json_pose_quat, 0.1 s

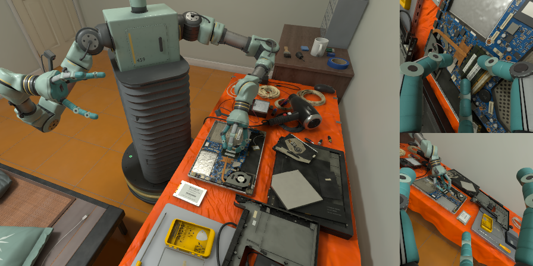R 380 -247 329, 42 90 -7, 90 -42 -4, 142, tips 0 -82 147, 71 41 147, -71 41 147. L 534 170 47, 51 -53 -68, -86 -37 -36, 41, tips 0 27 146, 26 -15 147, -24 -16 147. Camera 1040 -200 684, -67 31 -68, 42 91 0
{"right": {"position": [0.380, -0.247, 0.329], "rotation": [0.377, -0.624, -0.381, -0.568], "gripper": 0.142, "thumb": [0.000, -0.082, 0.147], "index": [0.071, 0.041, 0.147], "middle": [-0.071, 0.041, 0.147]}, "left": {"position": [0.534, 0.170, 0.047], "rotation": [0.059, 0.727, -0.557, 0.398], "gripper": 0.041, "thumb": [0.000, 0.027, 0.146], "index": [0.026, -0.015, 0.147], "middle": [-0.024, -0.016, 0.147]}}

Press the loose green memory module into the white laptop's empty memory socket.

{"right": {"position": [0.381, -0.247, 0.329], "rotation": [0.377, -0.624, -0.382, -0.568]}, "left": {"position": [0.540, 0.168, 0.054], "rotation": [0.053, 0.728, -0.557, 0.396], "gripper": 0.051, "thumb": [0.000, 0.038, 0.150], "index": [0.026, -0.015, 0.146], "middle": [-0.032, -0.009, 0.148]}}
